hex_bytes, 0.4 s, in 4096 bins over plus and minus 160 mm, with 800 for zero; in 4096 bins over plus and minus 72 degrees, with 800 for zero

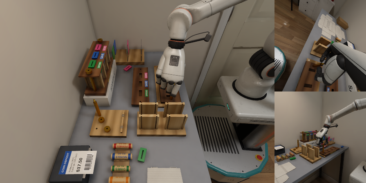R 152 516 495, 3 98 19, -25 19 -95, 11, tips 24 43 155, 25 90 157, 9 62 105, -14 57 94, -30 55 84. Base. Camera 620, -2 73 68, 100 3 0

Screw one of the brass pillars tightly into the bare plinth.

8018247F97FF75D491EA9800800800800800800800800800800800800800800800800800800
